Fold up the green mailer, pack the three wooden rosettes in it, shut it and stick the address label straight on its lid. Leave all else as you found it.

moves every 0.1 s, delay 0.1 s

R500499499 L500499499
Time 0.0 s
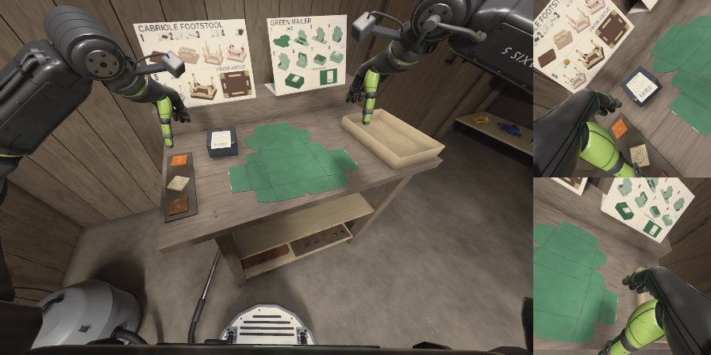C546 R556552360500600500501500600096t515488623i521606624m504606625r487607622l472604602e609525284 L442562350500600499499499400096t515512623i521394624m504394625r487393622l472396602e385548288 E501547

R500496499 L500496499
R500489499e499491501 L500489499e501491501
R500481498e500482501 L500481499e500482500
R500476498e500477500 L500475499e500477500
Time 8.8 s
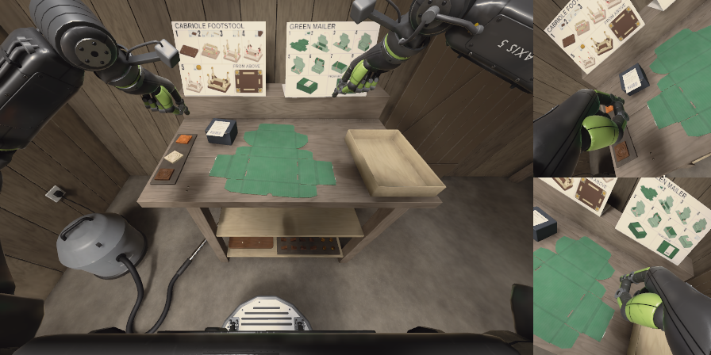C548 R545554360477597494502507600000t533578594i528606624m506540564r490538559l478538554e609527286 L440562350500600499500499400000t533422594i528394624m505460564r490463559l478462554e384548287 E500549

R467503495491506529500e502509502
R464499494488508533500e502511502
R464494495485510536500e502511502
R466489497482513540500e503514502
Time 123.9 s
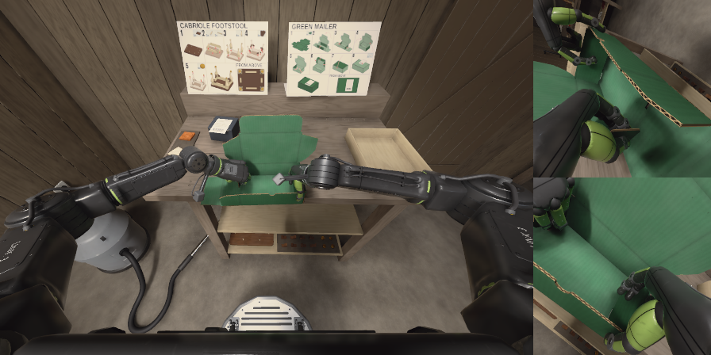C548 R524624346500600500488500599059t514509624i523583626m506582625r490540566l478539559e601570297 L474631360502589546400499507000t511462623i522452624m505450623r490457555l478458551e395578292 E500549

R503500503500504500500t502503500m500502500
Rm500502500r500499499
hold
Rt501503500 L499512499
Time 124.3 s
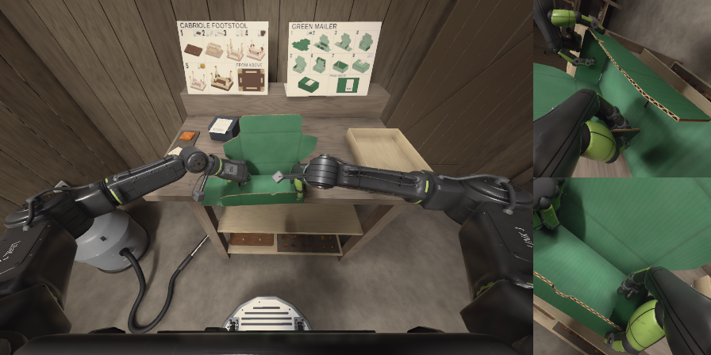C548 R525624346500600500491500600058t515510624i523583626m506584625r490540566l478539559e601570297 L474631360502589546400499507000t511462623i522452624m505450623r490457555l478458551e395578292 E500549

hold
Rr500501501
R501500501
Rt501500500i500503500m500503500
R500499498500498500500m500504500
R500497496500495500500t500497500i500505500m499506500
R502497496500492500500t500496500m499506500
R503499497500491500500t499494500i500504500m499507500e508493495
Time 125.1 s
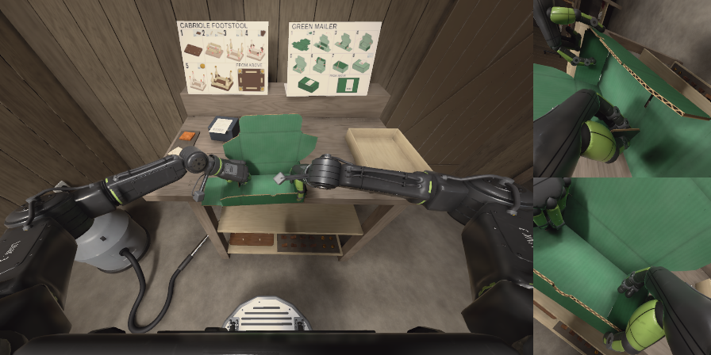C548 R525623345500600500484500599066t516508624i523588626m506589625r490540566l478539559e603569296 L474631360502589546400499507000t511462623i522452624m505450623r490457555l478458551e395578292 E500549

R505500498500489500500t499495500m500505499
R506500498500487500500t499496500i500503499m500505499
R507500498500485500500
R507500499499483500500i500501500m499500500
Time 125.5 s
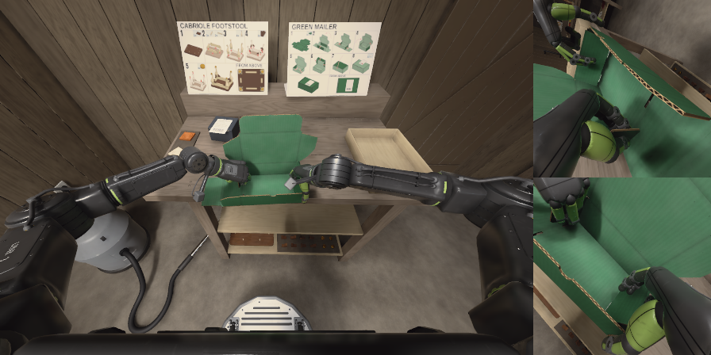C548 R528623344500600501465499594076t515503624i523591625m506595624r490540566l478539559e607566292 L474631360502589546400499507000t511462623i522452624m505450623r490457555l478458551e395578292 E500549

R508500502499482500500m499498501
R507499503500482500500t500503500i500497500m500495501
R506499505500482500500m500495501
R505500506500482500500t500505500i500495500m500495500
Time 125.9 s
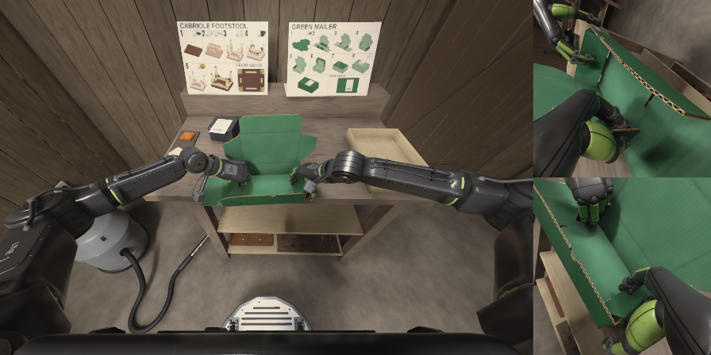C548 R530623345500600500440500580072t515504624i523589625m506593625r490540566l478539559e611563289 L474631360502589546400499506000t511462623i522452624m505450623r490457555l478458551e395578292 E500549

R505500507500482500500t500501500i500499500m500499500
R504500508500482499500t500508500i500496500m500497500r500500498l501500499
R504500508500482499500t501522498i499489500m500490499r500500497l501501498
R503500508500482500500t502527497i499487500m499487499r500500497l501500497
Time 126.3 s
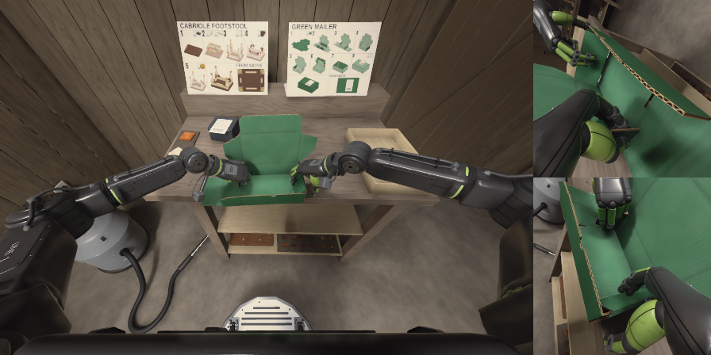C548 R532623348501600500421501561057t515514624i523583625m507588625r490540565l479539558e611562290 L474631360502589546400499506000t511462623i522452624m505450623r490457555l478458551e395578292 E500549

R502499509500482500500t502531493i499484498m499484497r500500497l501500497e494497507
R502500509500482500500t501515497i500493499m499490498r500500497l501500498
R502500510501482500500t498482503i501505501m500496501r500500502l500500502
R502500510501482500500i501506501m500496502l500500502
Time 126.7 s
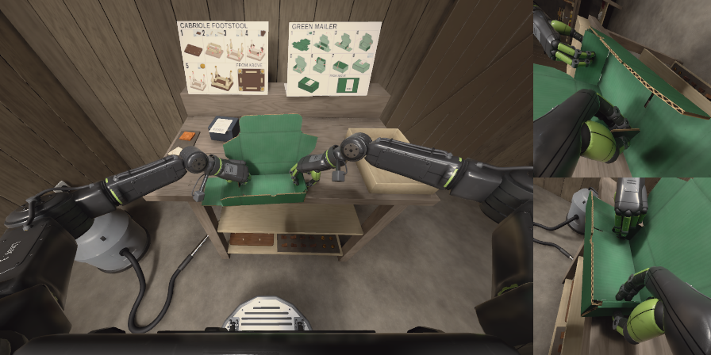C548 R533623352500600500407500537026t516535622i523572625m506578624r490540562l479539556e608562293 L474631360502589546400499507000t511462623i522452624m505450623r490457555l478458551e395578292 E500549

R502500510500482499500
R501500510500482499500t500499500i501499500m500499500r500500502l500500502
R500500509500483499500t501510499i500497500m499498499r500500501l500500501
R499500508500484500500t501518497i499493499m499494498r500500498l500500499
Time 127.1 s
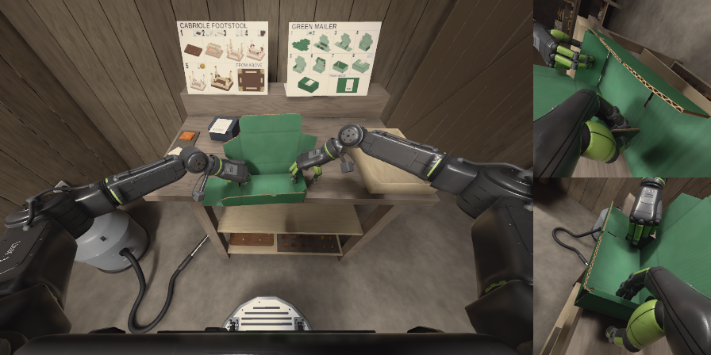C548 R533623356500600500401500510041t515521624i524575625m507578626r490540566l479539559e601565298 L474631360502589546400499507000t511462623i522452624m505450623r490457555l478458551e395578292 E500549

R498500508500489500500t502527492i499487497m499488496l500500497
R497500506500494500500t502526491i499486497m500487496r500500497l501500497
R498500505t503524489i499485496m500487495r500500497l501501498
R498499504t503520490i498486496m500489496r500500497l501501498
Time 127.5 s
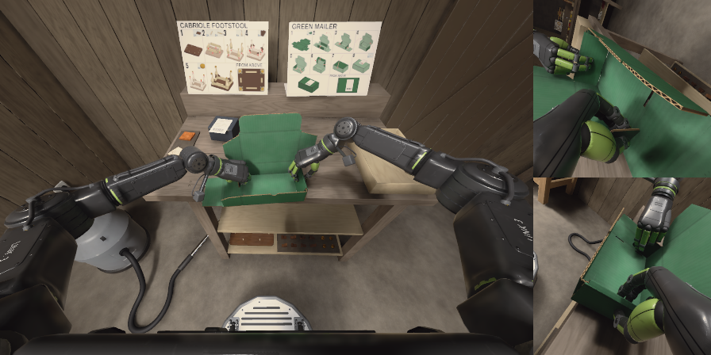C548 R532623359500600500400500499008t517543618i523566624m506567622r490540562l479539556e596566301 L474631360502589546400499507000t511462623i522451624m505450623r490457555l478458551e395578292 E500549

R496499503i498488496r500500497l500500498
R494499502t503522489i498484495m499486496r500500497l500500498
R493499502t503524488i498483495m499486496l500500498 L498512499
R493498502t503526486i498483495m499485495r500501497l500501498
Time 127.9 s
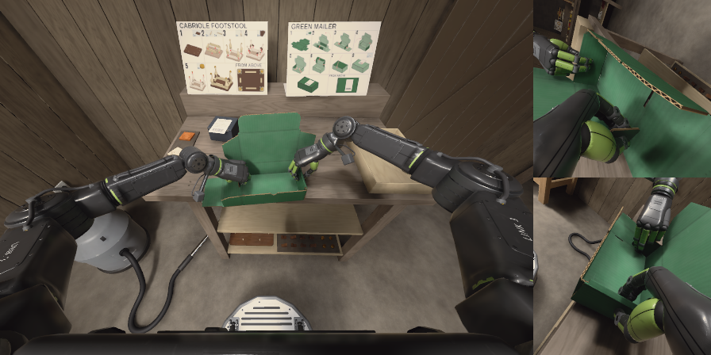C548 R531623360500600500400500499005t517543619i523562624m506564623r491540559l479540553e595566302 L474631360502589546400499506000t511462623i522451624m505451623r490457555l478458551e394578292 E500549

R493498502t504529484
R493499502l500501499
Rr499501499l500501499
Rt504530483
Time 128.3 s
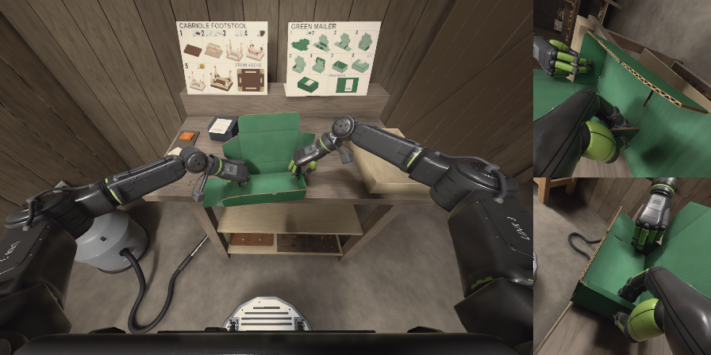C548 R531623360500600500400500499005t516543620i522561624m505563623r490542556l478541551e594566302 L474631360502589546400499506000t511462623i522451624m505451623r490457555l478458551e394578292 E500549

hold
R494499500500500500500r500502499
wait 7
L498506499
L498502498t507468485i497514493m499513493e500496502
L499501498t502488497i499505498m500505498
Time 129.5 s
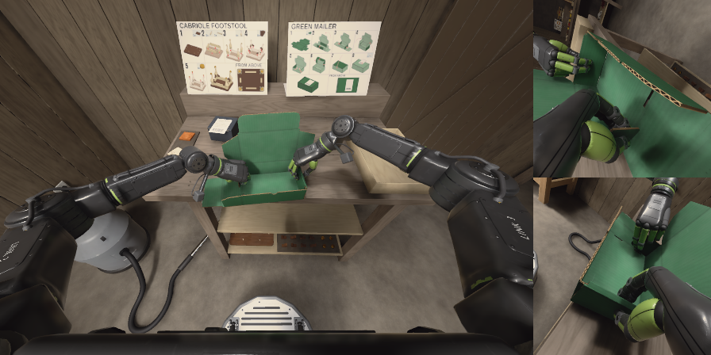C548 R531623360500600499400500498004t516544620i522562624m505564624r490543556l478542551e594566302 L473631360502589545400499506000t511462623i522451624m505451623r490457556l478458551e394577292 E500549

L500501498t499501500i500499500m500499500
Lt499503500i499497500m500497500
Lt500504499i500496500m500495500
Rt504527484i498483493m500485493 Lt502513500i501482500m499482501r500500503l500502504
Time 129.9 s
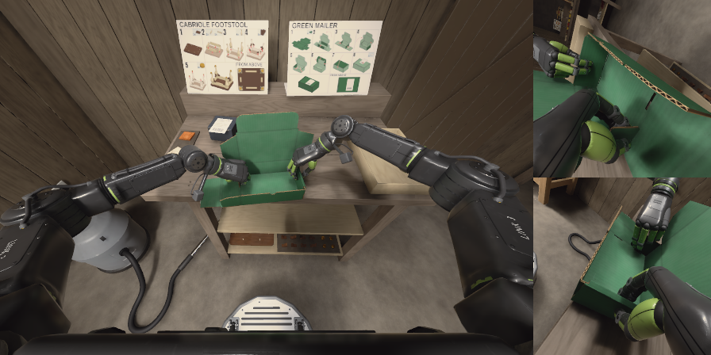C548 R530623359500600499400500498004t516545620i522563625m505565624r490543556l478542551e595566301 L474631359502590545400499507003t510466624i522448625m506449624r490457556l478458551e394576291 E500549

Lt504514499m500484501r500502505l500501503
Lt503507500m500488501r500502508l501502505
Li500493501r500501505l501501503
Lt501498501i500499501r500500506
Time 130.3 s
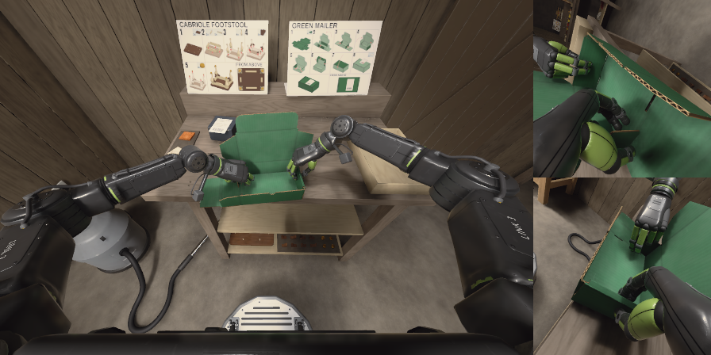C548 R530623360500600500400500498004t516545620i522563625m506565624r490543556l478542551e595566301 L474631359502589545400499507031t514478624i523431625m506432625r490459560l479460555e394576291 E500549

Lr499500506l500500502
hold
L498502500r499500506l500500502
Lr500500507l500500502
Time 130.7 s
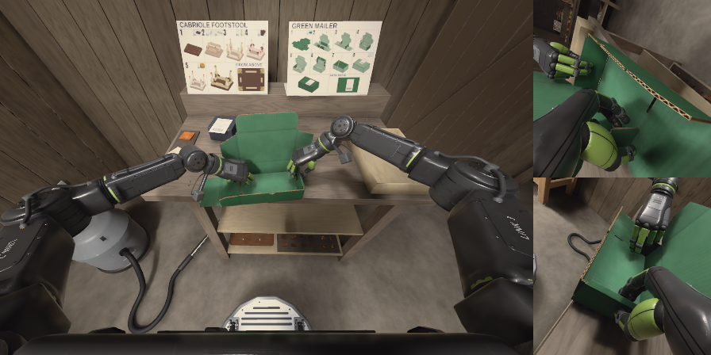C548 R530623360500600500400500499004t516545620i522563625m506565624r490543556l478542551e594566302 L474630359502589545400499507030t515476624i523431626m506431625r489459563l478461558e394576292 E500549

Lr500500507
L499503501r501501507l501500501
L498503501
Lr500501506
